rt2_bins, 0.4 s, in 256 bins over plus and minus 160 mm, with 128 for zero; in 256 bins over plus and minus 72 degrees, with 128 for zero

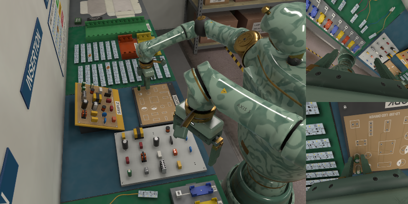R 443 -511 27, 0 0 -100, -13 99 0, 23. L 437 165 359, 0 0 -100, 50 -87 0, 110. Base. Camera 627 589 931, -14 -72 -68, -98 20 -1

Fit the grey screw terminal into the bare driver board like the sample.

0 129 132 150 128 128 127 201 128 128 128 128 128 128 0 128 128 128
